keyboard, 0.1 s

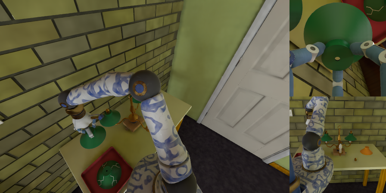R -305 573 319, -1 100 0, -39 0 -92, 42, tips 0 -30 146, 25 15 145, -25 15 145. Base. Camera 812, 0 70 72, 100 0 0

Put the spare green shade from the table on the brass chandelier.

> d19 r12 w4 x15
